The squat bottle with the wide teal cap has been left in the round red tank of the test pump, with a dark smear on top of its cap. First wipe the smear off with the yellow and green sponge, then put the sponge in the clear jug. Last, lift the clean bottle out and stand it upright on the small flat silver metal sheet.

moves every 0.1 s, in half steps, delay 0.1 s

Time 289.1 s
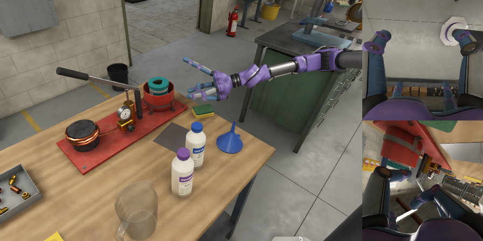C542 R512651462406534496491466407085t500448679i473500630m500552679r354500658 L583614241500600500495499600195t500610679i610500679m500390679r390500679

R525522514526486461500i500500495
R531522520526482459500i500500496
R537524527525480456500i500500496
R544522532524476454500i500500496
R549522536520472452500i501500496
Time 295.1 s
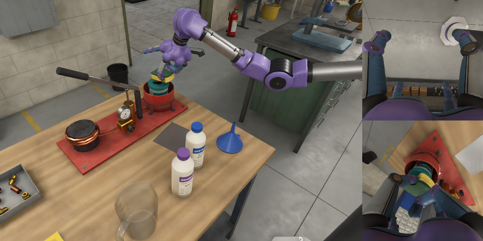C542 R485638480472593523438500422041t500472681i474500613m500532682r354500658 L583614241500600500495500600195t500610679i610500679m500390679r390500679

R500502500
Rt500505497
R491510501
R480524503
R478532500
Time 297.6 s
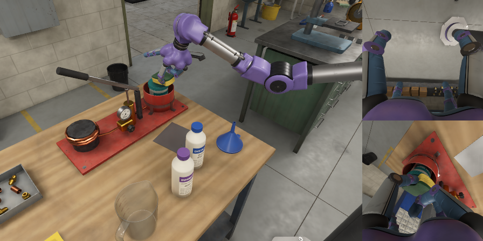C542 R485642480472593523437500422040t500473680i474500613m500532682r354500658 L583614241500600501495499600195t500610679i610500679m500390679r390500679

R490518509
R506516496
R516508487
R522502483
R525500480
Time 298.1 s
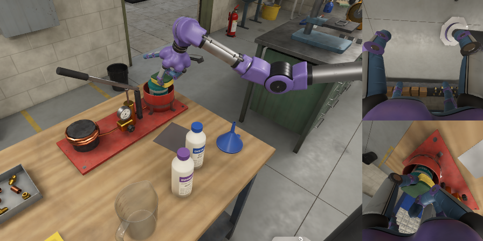C542 R486645481471593523437500422040t500473680i474500613m500532682r354500658 L583614242500600501495499600195t500610679i610500679m500390679r390500679

R525500480
R524500481
R524500481
R524502481
R525500480
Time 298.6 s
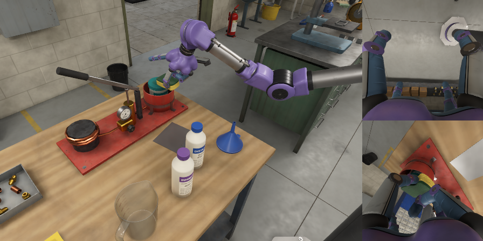C542 R492645476471593524437500422040t500473680i474500613m500532682r354500658 L583614241500600501495499600195t500610679i610500679m500390679r390500679

R525500480
R525486480
R528464478
R525450480
R518450487
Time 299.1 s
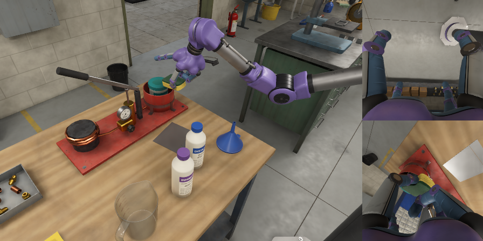C542 R499640470471593524437500422040t500473680i474500613m500532682r354500658 L583614241500600501495499600195t500610679i610500679m500390679r390500679

R507464494
R503482499
hold
R500500500
hold
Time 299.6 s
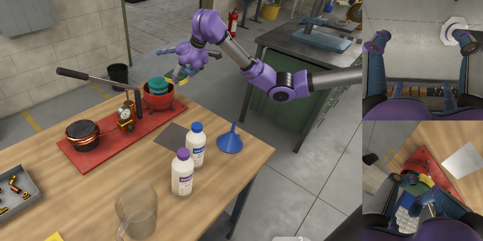C542 R501634468471593523437500422040t500473680i474500613m500532682r354500658 L583614241500600501495499600195t500610679i610500679m500390679r390500679

R496500481497504503500
R489500455493508508500
R481498426489512511500
R477496408486516514500
R475496398482518514500
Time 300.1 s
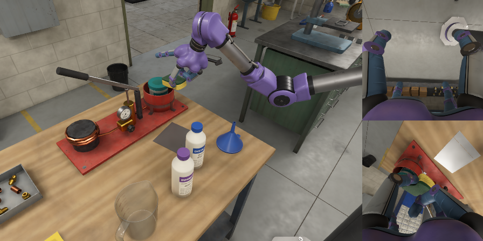C542 R498634457467592520432491427040t500473680i474500613m500532682r354500658 L583614241500600500495500600195t500610679i610500679m500390679r390500679

R473498396479518516500
R472496395475518514500
R472496395474516512500
R471494397473514509500
R471494397471514508500
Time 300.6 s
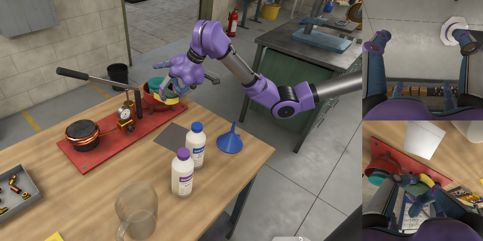C542 R489632425457590505423467445040t500473680i474500613m500532682r354500658 L583614241500600500495500600195t500610679i610500679m500390679r390500679

R469494396470514506500
R469492396469514503500
R468492398468514501500
R468492398467514498500
R468492398465514495500
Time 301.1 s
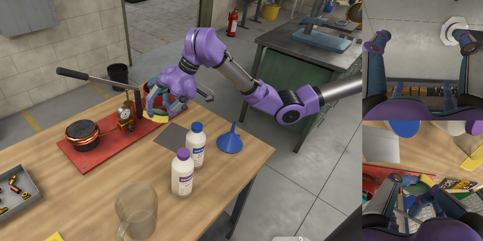C542 R481630397455588486417453469040t500473680i474500613m500532682r354500658 L583614241500600500495500600195t500610679i610500679m500390679r390500679

R468490398464514493500
R468490398463516490500
R470488399463518486500
R471488397461520483500
R473488398460524481500
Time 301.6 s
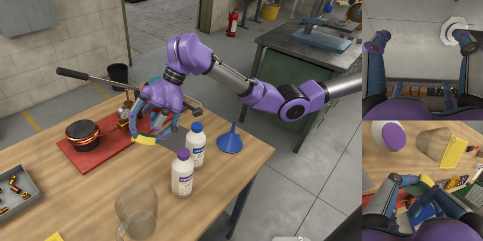C542 R473628371461585465410456495040t500473680i474500613m500532682r354500658 L583614241500600500495500600195t500610679i610500679m500390679r390500679

R478490395460526476500
R480490396461530474500
R484492402461532474500
R489494412462532475500
R493502429468528477500
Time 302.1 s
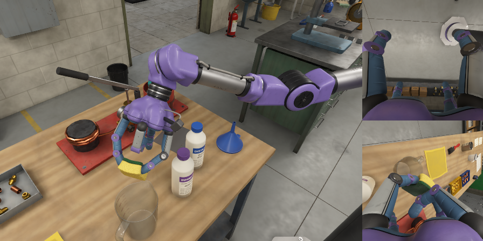C542 R468625342467577446407483532040t500473680i474500613m500532682r354500658 L583614241500600500495500600195t500610679i610500679m500390679r390500679

R494512448475520482500
R496514471485512490500
hold
hold
R499500502500500500500
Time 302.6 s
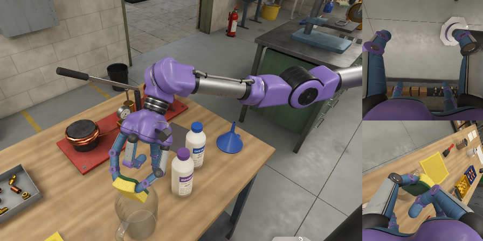C542 R467627332468572438411500546040t500473680i474500613m500532682r354500658 L583614241500600501495499600195t500610679i610500679m500390679r390500679

hold
hold
R500500500
R500510500
R500530500
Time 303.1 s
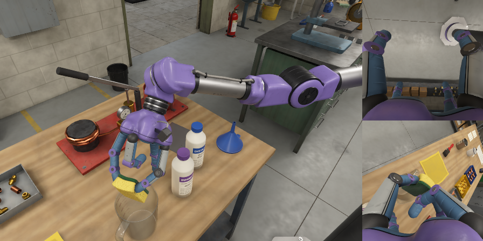C542 R467627332468572438411500546040t500473680i474500613m500532682r354500658 L583614241500600501495499600195t500610679i610500679m500390679r390500679

R500550500
R500562500
R500562500
R500560500
R500552500
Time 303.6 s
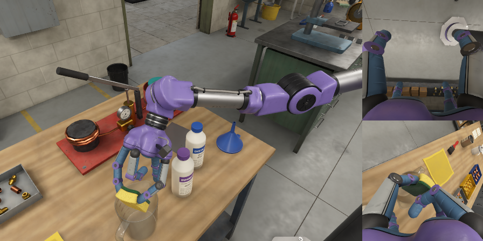C542 R467641332468572438411500545040t500473680i474500613m500532682r354500658 L583614241500600501495499600195t500610679i610500679m500390679r390500679

R500542500
R498524499
R500510500
hold
hold
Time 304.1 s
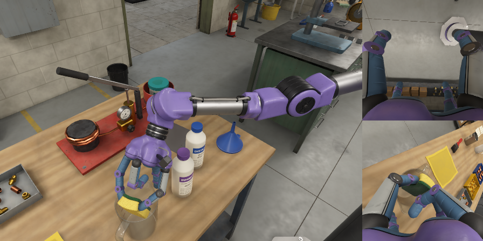C542 R467649332468572438411500545040t500473680i474500613m500532682r354500658 L583614241500600501495499600195t500610679i610500679m500390679r390500679

hold
Rt500489500m500506499
hold
Rt500489500m500506499
Rt500490499m500506499
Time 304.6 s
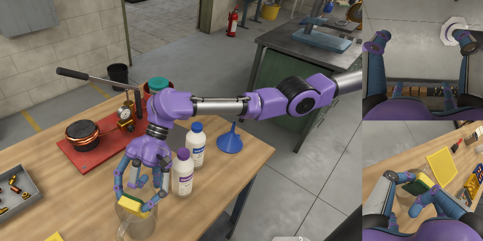C542 R467649332468572438411500546057t500462680i474500613m500538681r354500658 L583614241500600501495499600195t500610679i610500679m500390679r390500679

Rm500506499
Rt500495499m500506499
Rm500505499
hold
hold
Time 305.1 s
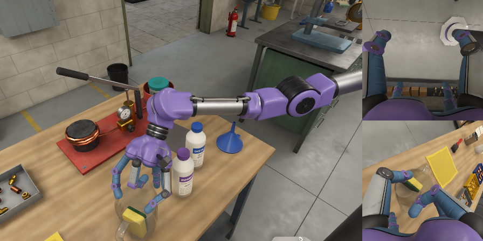C542 R467649332468572438411500546074t500453679i474500613m500547679r354500658 L583614241500600501495499600195t500610679i610500679m500390679r390500679

hold
hold
R500474500t500489500i541500557m500511499
R500446504t500477500i619500571m500523499
R500422517i660500534m500521500
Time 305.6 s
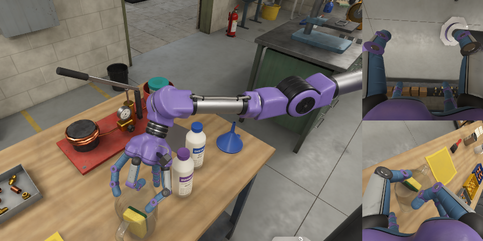C542 R467643333468572438411500546097t500441679i514500671m500557679r354500658 L583614241500600501495499600195t500610679i610500679m500390679r390500679

R501418537500502500500t500488500
R504440568499504502500i562500476
R506474596499506502500i518500489
R506498609499508502500i511500491
R506506609499508502500
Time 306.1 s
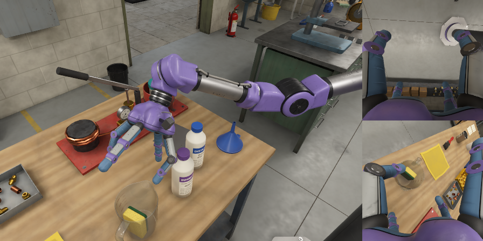C542 R468630349464571440413498549121t500429679i639500663m500570679r354500658 L583614242500600501495499600195t500610679i610500679m500390679r390500679

R507512610502508501500
R507512612502508501500
R507512610502508501500
R506510607502508501500
R506508607504510501500
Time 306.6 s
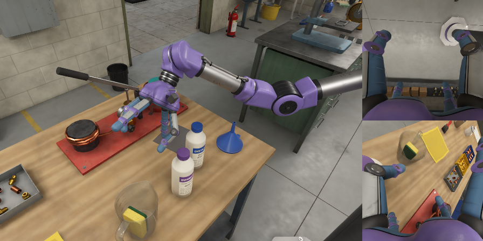C542 R470633382458571444418496557122t500429679i646500658m500570679r354500658 L583614241500600501495499600195t500610679i610500679m500390679r390500679

R507506610504510501500
R508502608504510500500
R508500608506512500500
R510496609507514498500
R510496609505514498500
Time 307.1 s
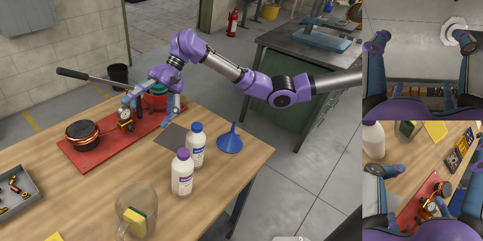C542 R472634408453573451423493564122t500429679i646500658m500570679r354500658 L583614241500600501495499600195t500610679i610500679m500390679r390500679

R509494606505514498500
R511496607505514498500
R510494609506514496500
R509498611504516495500
R508500608501516496500
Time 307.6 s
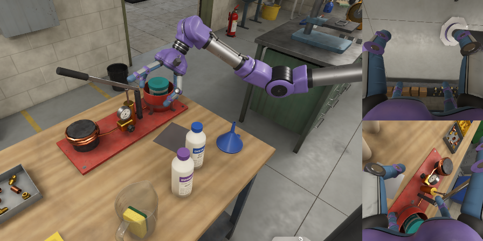C542 R474632438449577461432492573122t500429679i646500658m500570679r354500658 L583614242500600501495499600195t500610679i610500679m500390679r390500679

R508504608500516496500
R508504608500516496500
R506506607497518497500
R507508605497518497500
R508512604497516497500
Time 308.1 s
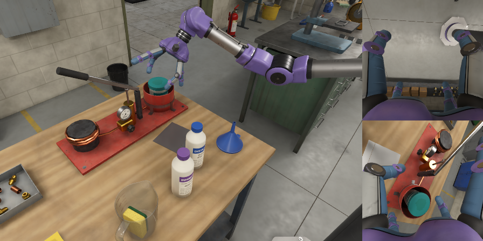C542 R477634471447578468445497584122t500429679i646500658m500570679r354500658 L583614241500600501495499600195t500610679i610500679m500390679r390500679

R505512594497516497500
R505516581499514497500
R505522555500510500500
R502526533500506500500
R501520515
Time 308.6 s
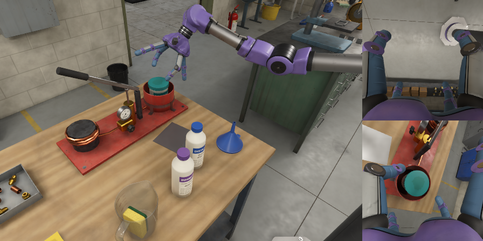C542 R478638489445579471454500589122t500429679i646500658m500570679r354500658 L583614242500600501495499600195t500610679i610500679m500390679r390500679

R498506506500502500500
hold
hold
R495520496
R490538492
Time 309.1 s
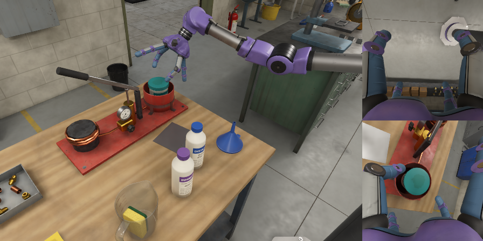C542 R478640490445579472455500589122t500429679i646500658m500570679r354500658 L583614241500600501495499600195t500610679i610500679m500390679r390500679

R486550491
R488550493
R491542496
R494530498
R498516499
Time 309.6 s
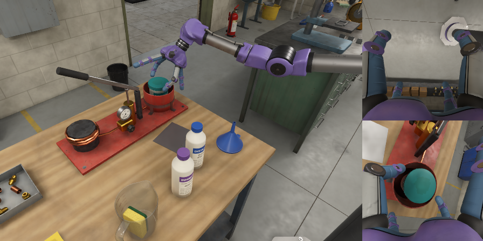C542 R475652488445579472454500589122t500429679i646500658m500570679r354500658 L583614241500600501495499600195t500610679i610500679m500390679r390500679

R500506500
hold
hold
Rt500512500m500488500
hold
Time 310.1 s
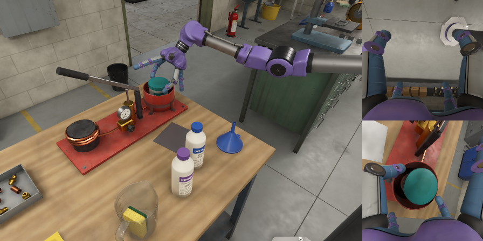C542 R475654488445579472455500589121t500429679i646500658m500570679r354500658 L583614241500600501495499600195t500610679i610500679m500390679r390500679

Rt500512500m500488500
Rt500512500m500488500
Rt500507499i498500502m500490498r502500501
Rt500514496i493500506m500479494r505500504
Rt500522492i492500506m500467488r508500506
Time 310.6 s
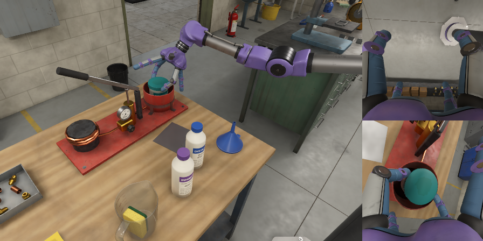C542 R475654488445579472455500589091t500444679i643500660m500555679r357500660 L583614241500600501495499600195t500610679i610500679m500390679r390500679

Rt500524491i492500506m500465486r508500506
R500490500t500526491i492500506m500462486r508500506
R500474500i492500505r508500505
R500454500i492500505m501462486r508500505
R500438500i492500505r508500505
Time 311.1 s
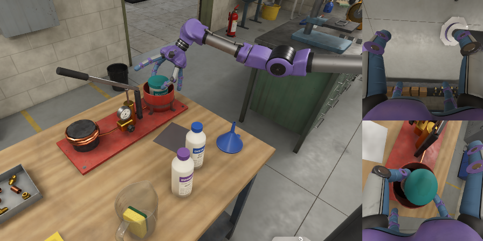C542 R475649488445579472455500589090t500446678i630500669m499555679r369500668 L583614241500600501495499600195t500610679i610500679m500390679r390500679

R501424498i492500505r508500505
R501412498i491500505r508500504
R503406493i491500504r508500504
R505406482500498500500i493500503r507500504
R507422460500496500500
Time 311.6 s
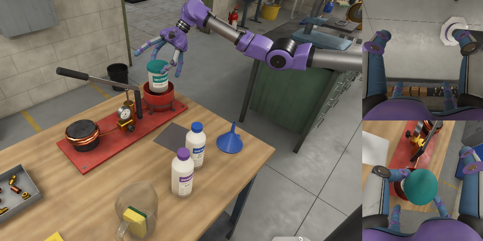C542 R475628487445579472455500589090t500446678i618500676m500555679r380500674 L583614241500600501495499600195t500610679i610500679m500390679r390500679

R510450433500494500500
R515484416501492498500
R518512408499492497500
R523528410498494499500
R528540414
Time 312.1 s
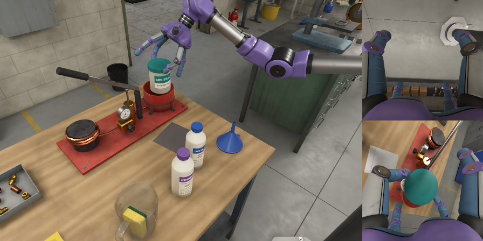C542 R479621467447579470450499587090t500446678i616500677m500555679r383500677 L583614241500600501495499600195t500610679i610500679m500390679r390500679

R533546418
R536552422
R537554424498502499500
R537556426498504499500
R533556429498504499500
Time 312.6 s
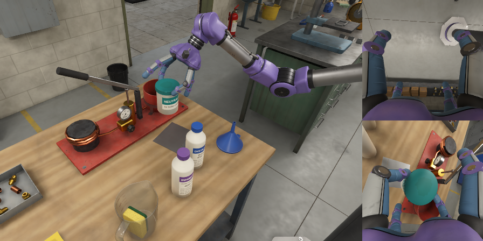C542 R488634446446579471451499587090t500446678i616500677m500555679r383500677 L583614241500600501495499600195t500610679i610500679m500390679r390500679

R530554439498504499500
R525552452
R517552466499502497500
R510548480
R504542489
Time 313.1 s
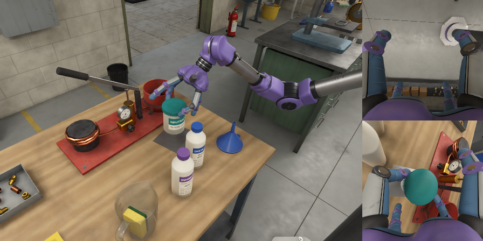C542 R494648433445579472455500589090t500446678i616500677m500555679r383500677 L583614241500600501495499600195t500610679i610500679m500390679r390500679

R501528498
R502514501
hold
hold
hold
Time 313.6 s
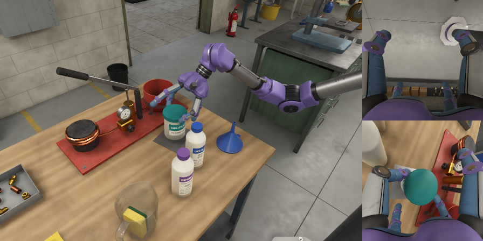C542 R495653432446579472454500589090t500446678i616500677m500555679r383500677 L583614241500600501495499600195t500610679i610500679m500390679r390500679

R500508500
R500520500
R500524500
R500522500
R500516500
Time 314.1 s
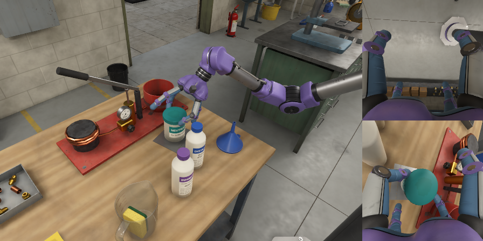C542 R495657432446579472454500589090t500446678i616500677m500555679r383500677 L583614241500600501495499600195t500610679i610500679m500390679r390500679

R500510500
R500504500
hold
hold
R500504500t500513497m500480495
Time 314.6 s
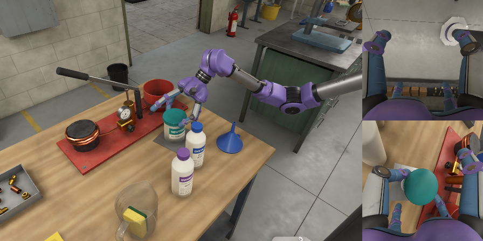C542 R495659432445579472454500589090t500446678i616500677m501555679r383500677 L583614241500600501495499600195t500610679i610500679m500390679r390500679

Rt500499500m500499500
Rt500498500m500502500
Rt500496500m500504500
Rt500490500i509500496m499510500r492500496
Rt500486500i519500490m499514500r483500490
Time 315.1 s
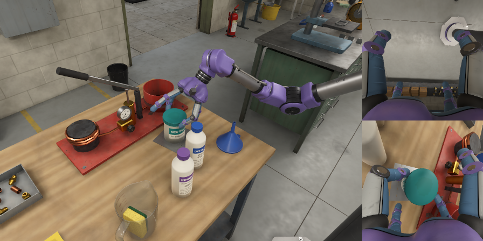C542 R495659432446579472454500589098t500442679i616500676m501559679r383500677 L583614241500600501495499600195t500610679i610500679m500390679r390500679

Rt500490500i520500488m499510500r481500488
Rt500496500i516500489r482500488
Ri512500491m500501500r487500490
Ri508500493r492500493
R500490500i505500496r495500496
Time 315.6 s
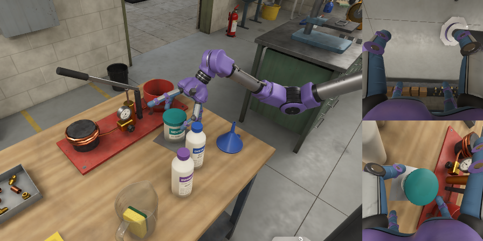C542 R495659432446579472454500589120t500430679i643500661m500570679r358500661 L583614241500600501495499600195t500610679i610500679m500390679r390500679

R502470501
R503448503
R507428505
R512416507
R516408508
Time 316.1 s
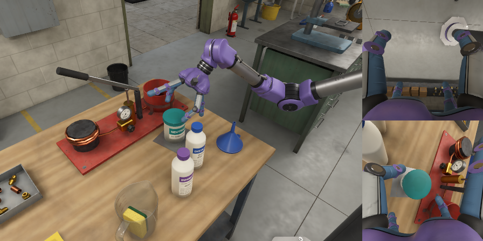C542 R496647433445579472454500589120t500430679i646500658m500570679r354500658 L583614241500600501495499600195t500610679i610500679m500390679r390500679

R518410509500500500500
R518418509
R514432508
R512444507
R509464505
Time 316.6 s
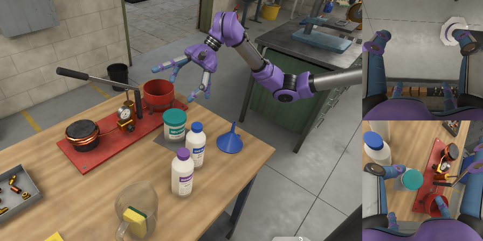C542 R500625435445579472455500589120t500430679i646500658m500570679r354500658 L583614241500600501495499600195t500610679i610500679m500390679r390500679

R504484501
hold
hold
hold
hold
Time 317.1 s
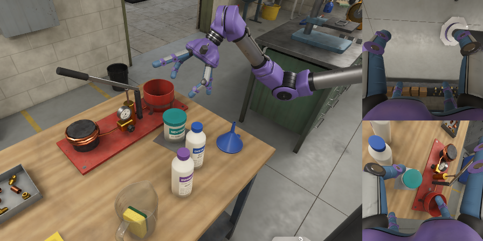C542 R501622436445579472454500589120t500430679i646500658m500570679r354500658 L583614241500600501495499600195t500610679i610500679m500390679r390500679

hold
hold
hold
hold
hold
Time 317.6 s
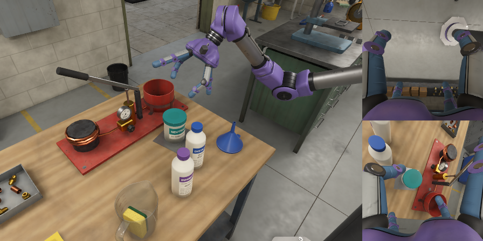C542 R501622436445579472454500589120t500430679i646500658m500570679r354500658 L583614241500600501495499600195t500610679i610500679m500390679r390500679

hold
hold
hold
hold
hold
